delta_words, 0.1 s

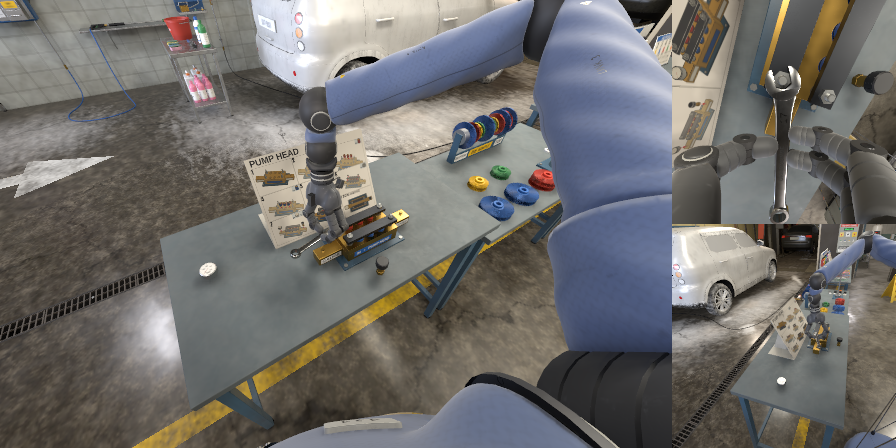R -36 583 510, 0 98 -20, 73 -14 -67, 10, tips 0 -18 159, 15 14 161, -15 14 161. Base. Head -15 46. Camera 696, 0 72 69, 100 0 0

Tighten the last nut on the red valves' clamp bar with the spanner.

R left 10 away 10 cw 10 close 10t500513492i500488493m500487492 B500500500
